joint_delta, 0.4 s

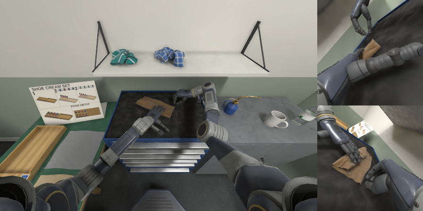R joints 4 62 22 29 37 -86 -87, 672 -129 1007, 10 33 -94, 32 88 35, 5, tips 15 37 124, 21 57 126, 4 57 125, -12 57 122, -28 59 109. L joints 28 28 -67 87 5 -44 17, 567 11 933, 34 -6 -94, -82 47 -32, 96, tips 122 -2 32, 27 -144 96, 4 -153 102, -18 -146 97, -40 -123 85. Torso joints 687. Base. Head 0 46. Camera 116 0 1549, 70 0 -72, 0 -100 0

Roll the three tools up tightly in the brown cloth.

R500500500499500500500501t500500500i500500500m500500501r500500500l500501500 L508495497507500496495500t500501499i500500500m500500500r499501501l500501501 B500500500
